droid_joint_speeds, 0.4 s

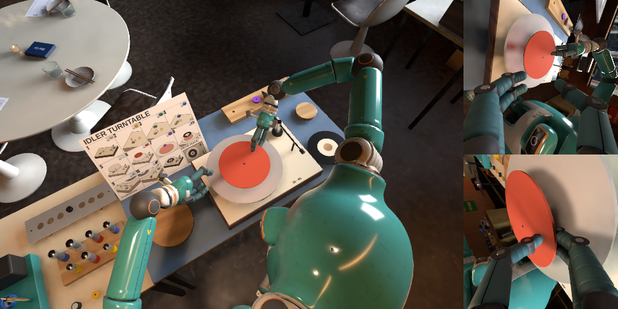R joints 69 96 -75 113 -31 52 -91, 374 -233 145, -6 77 -63, 3 -63 -77, 0, tips 0 -5 142, 12 9 147, -12 11 147. L joints 83 64 -52 112 -58 60 -38, 403 18 281, -13 -75 -64, -11 -63 77, 44, tips 0 31 145, 12 -30 147, -12 -30 146. Torso joints 464. Base. Camera 115 251 1063, 30 -40 -87, -84 -54 -4

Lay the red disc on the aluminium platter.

[0.04, 0.01, -0.01, 0.05, -0.12, -0.03, 0.12, 1.00, 0.000, -0.010, 0.011, 0.000, 0.001, -0.001, 0.000, 0.003, 0.000, 0.00, 0.00, 0.00, 0.00, 0.00, 0.00, 0.00, 0.65, 0.000, 0.000, 0.000, 0.000, 0.000, 0.000, 0.000, 0.000, 0.000, 0.000, 0.000, 0.000, 0.000]
